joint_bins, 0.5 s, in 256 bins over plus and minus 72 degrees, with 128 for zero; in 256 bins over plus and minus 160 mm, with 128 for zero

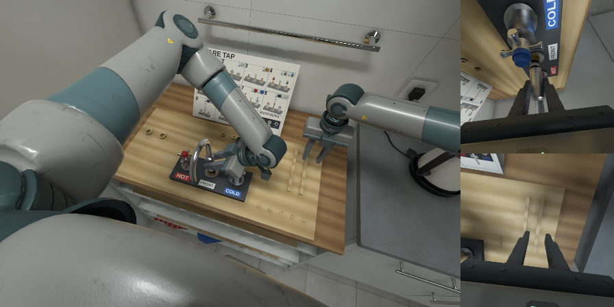R joints 78 23 -99 93 -102 78 -112, 599 -71 116, 0 0 -100, 9 -100 0, 37. L joints 85 16 -128 114 79 -102 15, 438 249 113, 0 73 -68, -100 -1 -1, 29. Torso joints 827. Base. Head 24 56. Camera 120 28 740, 50 23 -83, 41 -91 0

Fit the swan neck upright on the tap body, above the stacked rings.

128 128 128 129 128 128 128 74 128 128 128 128 128 128 128 31 128 128 128 128 128 128
